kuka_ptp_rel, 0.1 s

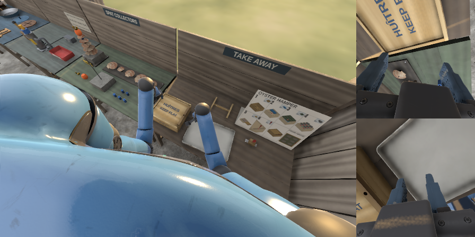R joints -35 13 96 -7 -102 61, 469 23 138, 16 -3 -99, -46 -88 -5, 36. L joints 18 6 121 -2 -110 -149, 473 350 228, 27 13 -95, -75 65 -13, 94. Torso joints 772. Base. Camera 89 23 878, 43 17 -89, 38 -93 0

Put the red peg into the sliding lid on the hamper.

R: PTP_REL {A1 3.65, A2 -1.21, A3 1.23, A4 0.43, A5 -0.24, A6 0.83}
